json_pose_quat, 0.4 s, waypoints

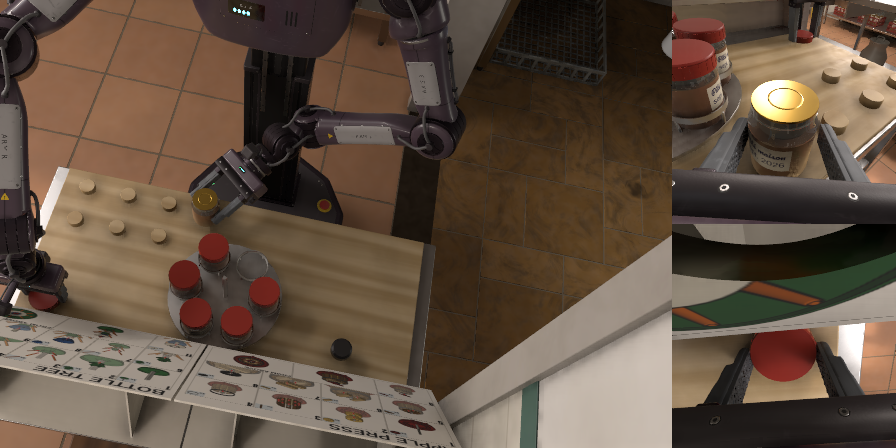R 573 -335 907, 0 0 -100, -1 -100 0, 59. L 328 -73 929, 72 -61 -34, -65 -76 -1, 65. Base. Camera 948 137 2227, -44 4 -90, -16 98 13
{"right": {"position": [0.573, -0.335, 0.907], "rotation": [0.001, 1.000, -0.004, -0.001], "gripper": 0.059}, "left": {"position": [0.328, -0.073, 0.929], "rotation": [0.197, 0.768, -0.285, 0.539], "gripper": 0.065}, "base": [0.000, 0.000, 0.000]}

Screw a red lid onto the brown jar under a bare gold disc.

{"right": {"position": [0.571, -0.332, 0.912], "rotation": [0.001, 1.000, 0.022, -0.001], "gripper": 0.045}, "left": {"gripper": 0.044}}
